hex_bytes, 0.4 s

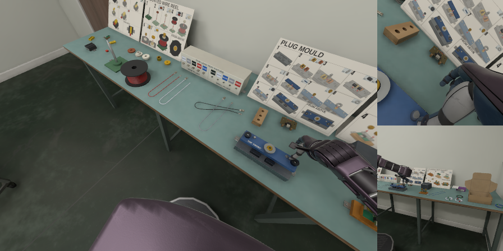R 419 529 230, 0 100 0, 55 0 83, 44, tips 19 0 105, 12 77 105, 5 37 62, -8 34 55, -18 33 49. Base. Camera 600, 0 83 55, 100 0 0

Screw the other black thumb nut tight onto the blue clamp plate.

72077680A8008008007B27D38067F9800800800800800800800800800800800800800800800
